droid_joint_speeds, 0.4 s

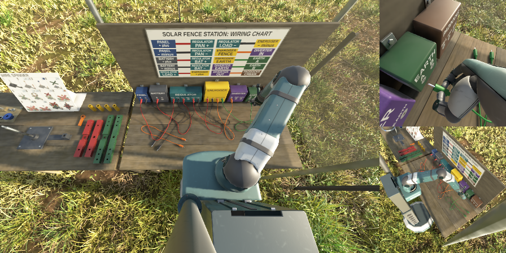R joints 32 61 89 5 70, 609 -302 78, 42 40 -81, 3 -90 -43, 1, tips 18 35 105, 19 57 107, 7 45 62. Torso joints 786. Base. Head 0 64. Camera 3 172 896, 44 0 -90, 0 -100 0

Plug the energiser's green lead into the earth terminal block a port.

[-0.01, 0.07, -0.11, 0.06, 0.03, 1.00, -0.004, -0.012, 0.010, -0.005, 0.010, 0.010, 0.000, 0.003, -0.003, 0.000, 0.000, 0.000, 0.000, 0.00, 0.00]
